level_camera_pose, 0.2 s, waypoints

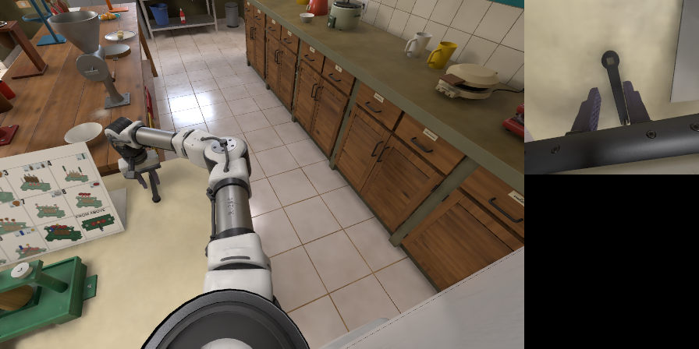R -392 620 507, -1 100 -1, -90 -1 -44, 32. Base. Head -22 49. Camera 684, 0 75 66, 100 0 0
R402655377499600499410499456032 B500500500 E500500

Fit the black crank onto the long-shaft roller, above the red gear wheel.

R397661379499600500410499456032
